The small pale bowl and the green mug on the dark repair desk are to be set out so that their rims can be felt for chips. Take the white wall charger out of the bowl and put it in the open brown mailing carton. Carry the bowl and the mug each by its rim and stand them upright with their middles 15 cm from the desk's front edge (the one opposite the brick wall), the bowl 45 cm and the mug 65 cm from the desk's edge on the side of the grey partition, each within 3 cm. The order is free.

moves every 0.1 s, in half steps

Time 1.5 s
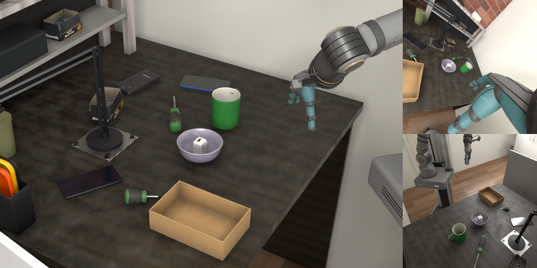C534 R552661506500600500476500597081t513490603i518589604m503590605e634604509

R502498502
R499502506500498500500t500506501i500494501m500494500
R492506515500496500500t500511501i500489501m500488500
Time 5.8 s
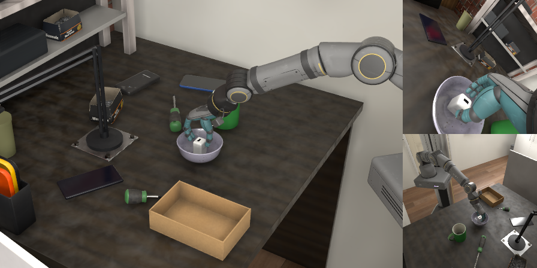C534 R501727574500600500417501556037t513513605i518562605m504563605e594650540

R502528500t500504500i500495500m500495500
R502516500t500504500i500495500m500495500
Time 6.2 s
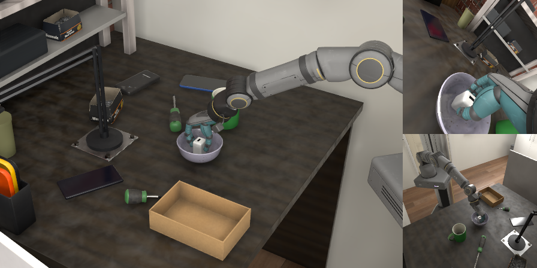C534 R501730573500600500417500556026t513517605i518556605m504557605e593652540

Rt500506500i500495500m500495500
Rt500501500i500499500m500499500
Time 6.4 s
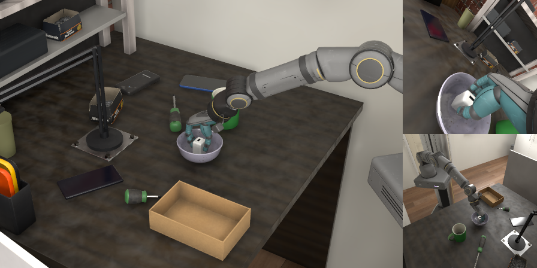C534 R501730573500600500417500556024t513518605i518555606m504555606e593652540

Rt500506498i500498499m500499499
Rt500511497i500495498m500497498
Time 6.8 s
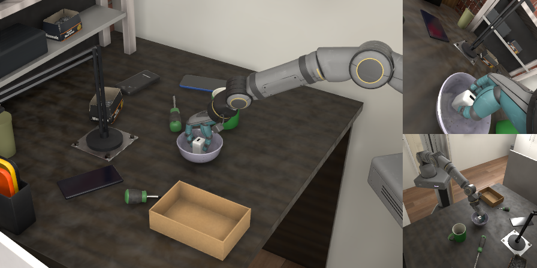C534 R501730573500600500417500556023t513520604i518555605m503556605e593652540

Ri499492498m500495498
R502490500
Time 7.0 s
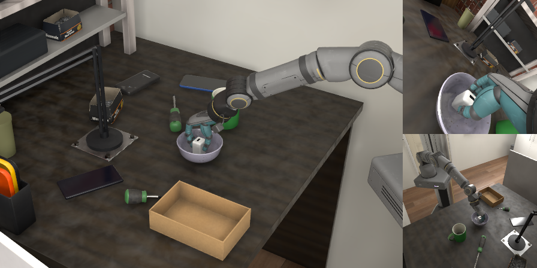C534 R501730573500600500417500556022t513520605i518555605m503556605e593652540

R502480500
R502458500
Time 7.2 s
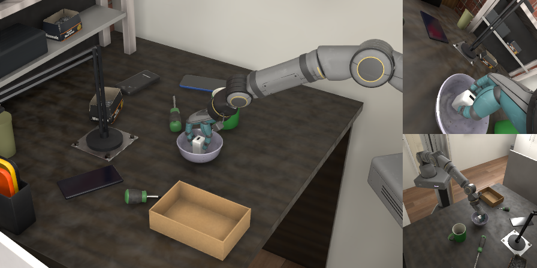C534 R501728573500600500417500556022t513520605i517555605m503555605e593651540

R502436502500498500500
R502416488500490500500
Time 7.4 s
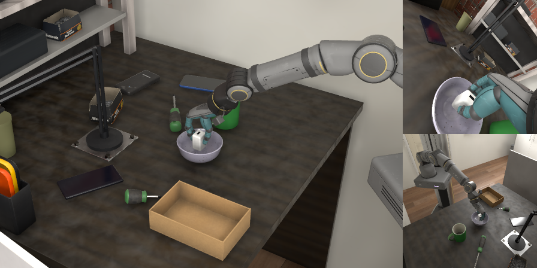C534 R501723573500600500417500556022t513520605i517555605m503555605e594649540

R503408463500476500500
R505422429498462500500
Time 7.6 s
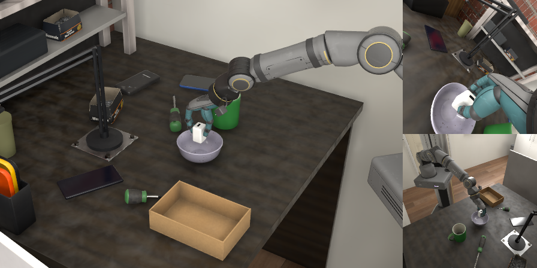C534 R501715570500600500413500549022t513520605i517555605m503555605e596644540

R505448399498456500500
R504474378500454500500
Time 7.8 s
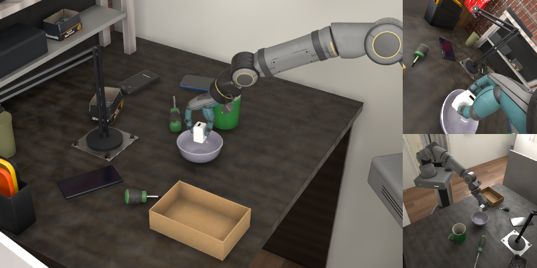C534 R501711561500600499407500538022t513520605i517555605m503555605e598638540

R505490368500452500500
R504494366500452500500
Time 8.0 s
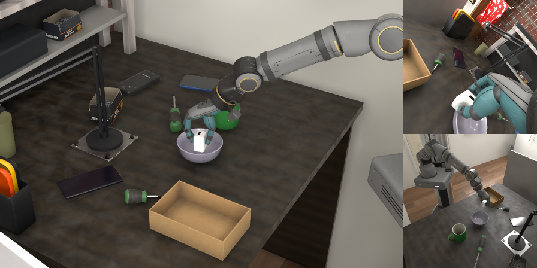C534 R501711550500600500403500524022t513520605i517555605m503555605e600635538

R507496368498452500500
R506496366498452500500
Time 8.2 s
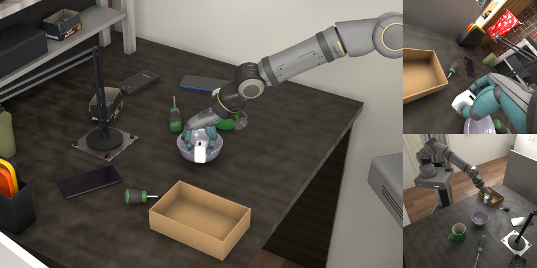C534 R501711539500600500401500511022t513520605i517555605m503555605e600633537

R506496366498452500500
R505496370500454500500
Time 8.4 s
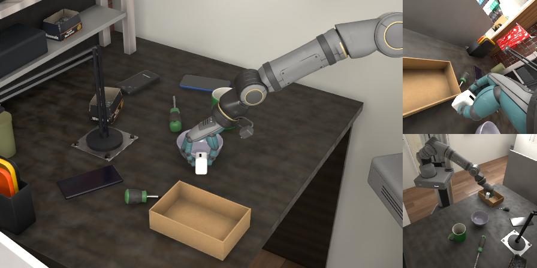C534 R502710527500600500400500497022t513520605i517555605m503555605e600632536

R504496378500456500500
R504500393498462500500t500512497m500496499
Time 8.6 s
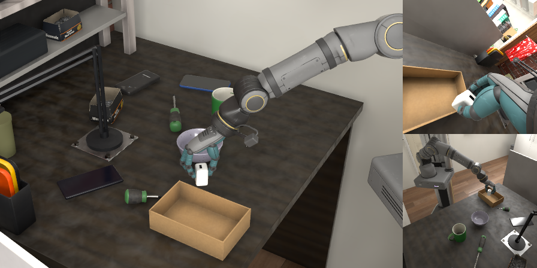C534 R502710517500600500401500484022t513520605i517555605m503555605e599633535

R504506411498472500500
R503514433498482500500
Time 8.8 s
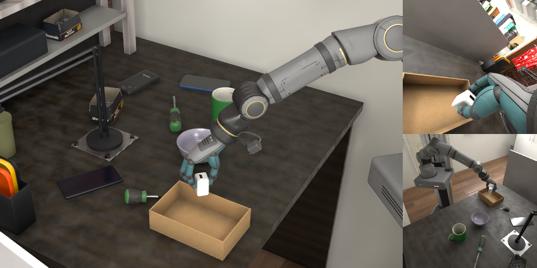C534 R502711510500600500403500476022t513520604i517555605m503556605e598634534

R502518457
R503516479
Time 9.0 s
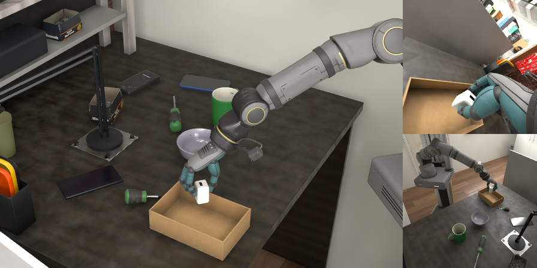C534 R502713506500600500403500474022t513520604i517555605m503556605e597635532

hold
hold
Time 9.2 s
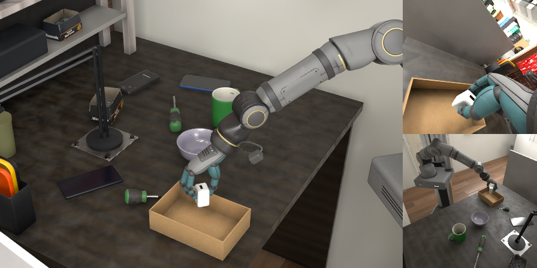C534 R502714505500600499403500474022t513520604i517555605m503556605e597635532

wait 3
R500498502
hold
hold
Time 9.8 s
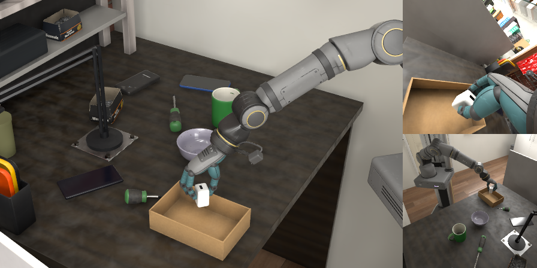C534 R502714505500600499403500474022t513520604i517555605m503556605e597635532

hold
R502508502
R502518502
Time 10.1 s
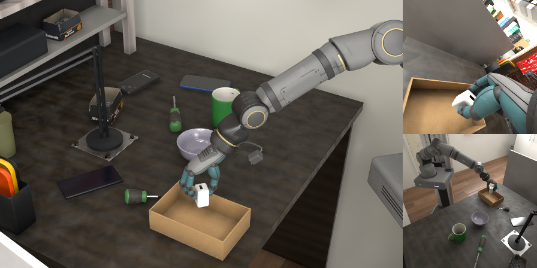C534 R502714506500600499403500474022t513520604i517555605m503556605e597635532

R502536502
R500550502502498500500
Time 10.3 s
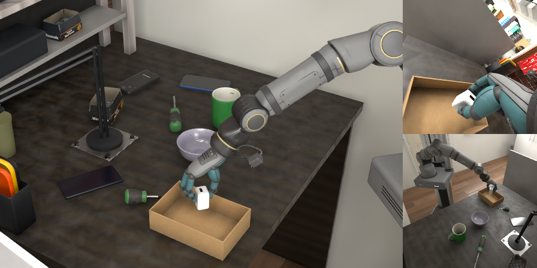C534 R502716505500600499403500474022t513520604i517555605m503556605e596636532

R500558502
R502558502
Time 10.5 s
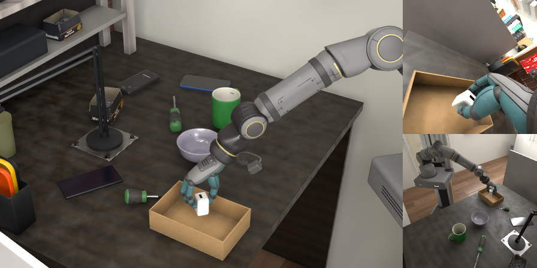C534 R502721506500600500404500473022t513520604i517555605m503556605e595639531

R502550502
R502540502500500502500
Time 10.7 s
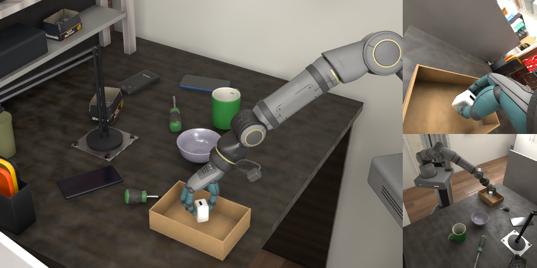C534 R502726506500600500404500473022t513520604i517555605m503556605e594641531

R502528502
R502518502
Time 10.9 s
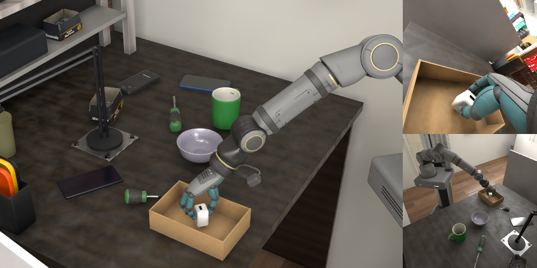C534 R502729506500600500404500473022t513520604i517555605m503556605e593643531

R502510502
hold
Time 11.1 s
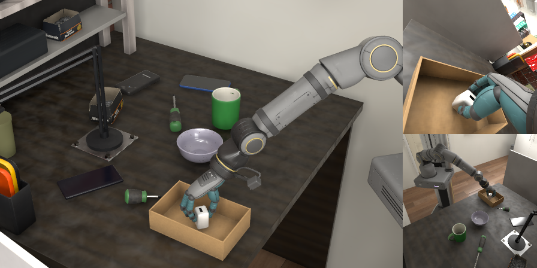C534 R502730506500600500404500473022t513520604i517555605m503556605e593643531

R500500500
hold
hold
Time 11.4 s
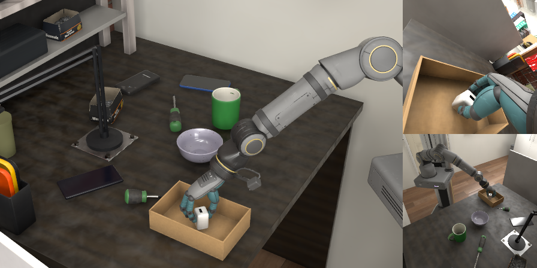C534 R502731506500600500404500473022t513520604i517555605m503556605e593644531

hold
R502496502t500506499i500496499m500498499
Rt500501500i500499500m500499500
R502494502t500499500i500501500m500501500
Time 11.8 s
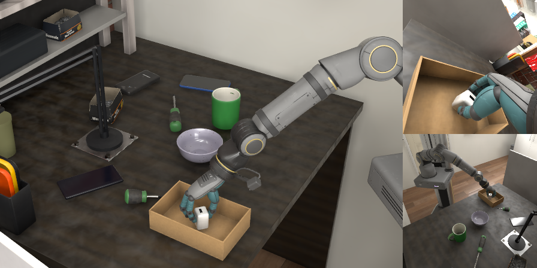C534 R502731506500600500404500473024t513519605i517555605m503556605e593643531

R502494500t500499500i500502500m500502500
R502486500t500498500i500502500m500503500
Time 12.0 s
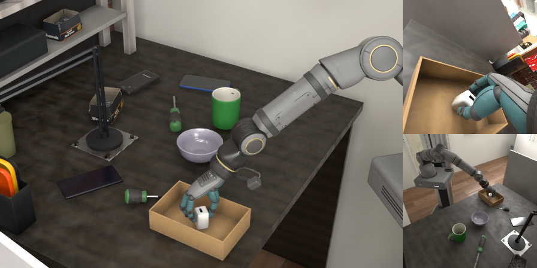C534 R502730506500600500404500473026t513518605i517556605m503557605e593643531

R502474502t500498500i500503500m500503500
R502450502t500494500i500508500m500507500
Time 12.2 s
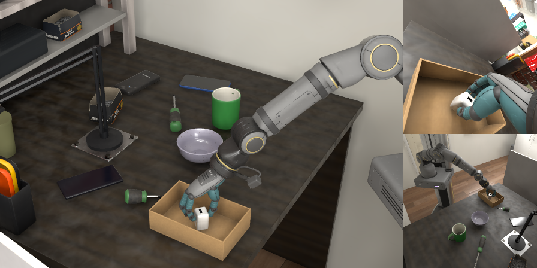C534 R502729506500600500404500473028t513517605i517558605m503559605e593642531

R503432508t500496500
R510420533499506506500
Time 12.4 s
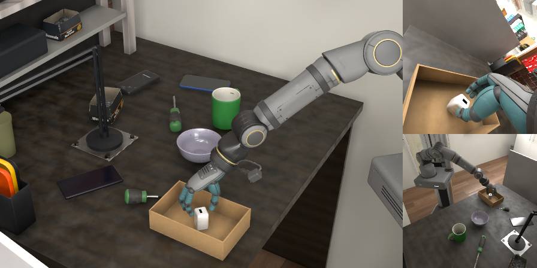C534 R502724506500600500404500473037t513514605i517563605m503563605e595640531

R518424562498514514500
R528444593499520522500
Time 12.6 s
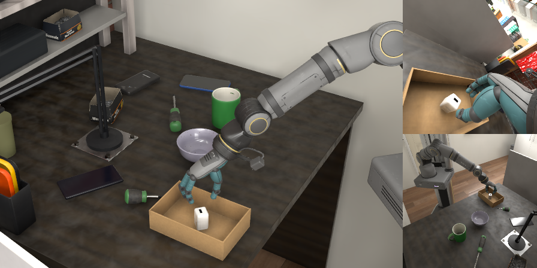C534 R503717510496600500403496476039t513513605i517565605m503565605e598634533

R533468615497522527500
R537486626497524527500
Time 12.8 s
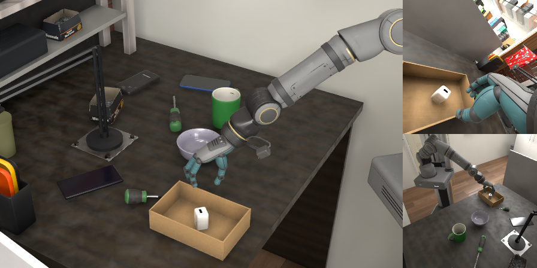C534 R505714519489599500402489482039t512513605i517565605m503565605e602629535

R539494630497524527500
R539496628498524529500
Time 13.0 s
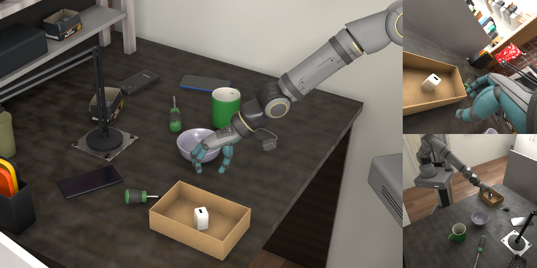C534 R508713529481598500402481489039t512513605i517565605m503565605e606626537

R539496628498524529500e528480516
R539496628498524529500
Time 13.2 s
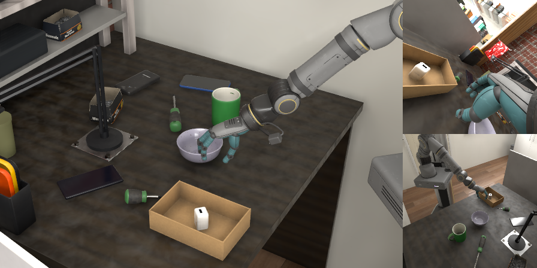C534 R511713540473596501404473496039t512513605i517565605m503565605e609624539

R537496626497524527500
R534498619499524526500
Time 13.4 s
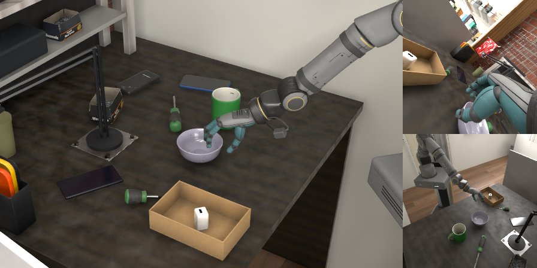C534 R514712551465594503406465503039t512513605i517565605m503565605e611623541

R531502609499522524500
R524510592499516520500
